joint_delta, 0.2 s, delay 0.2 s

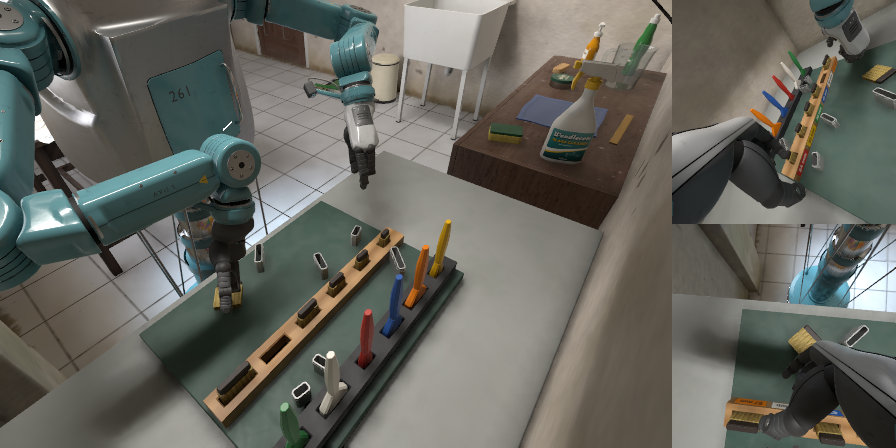R joints 65 46 -79 118 54 -107 -63, 406 -295 108, 45 -69 -56, -46 36 -81, 40, tips 15 9 124, 15 85 126, 7 43 74. L joints 75 35 -78 110 57 -62 28, 474 49 157, 0 0 -100, -67 74 0, 26, tips 15 -18 124, 15 -75 125, 6 -44 74. Torso joints 328. Base. Camera 714 -502 562, -35 66 -67, 89 45 -3

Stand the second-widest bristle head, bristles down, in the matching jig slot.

R615456340487588520426501t500500500i500500500m500501500 L501500501501501499500500t500500500m500500500 T499
